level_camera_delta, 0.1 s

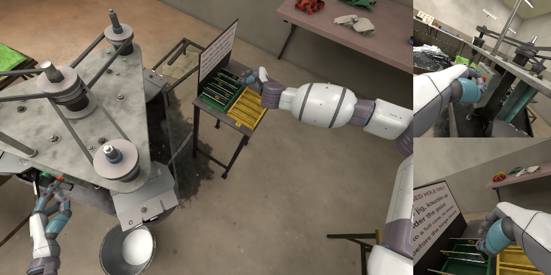R 229 664 691, -56 66 50, 61 -8 79, 14, tips 22 41 153, 30 75 154, 6 75 154. L -367 658 109, 33 50 80, 87 16 -46, 0, tips 45 -96 117, 40 -136 149, 7 -50 80. Base. Camera 1461, 7 88 47, 100 -8 0

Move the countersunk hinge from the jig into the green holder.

R512486489500500500500t500500500i500500500m500500500 L500501499500500500500t500501500i501500500m500500500 B500500500
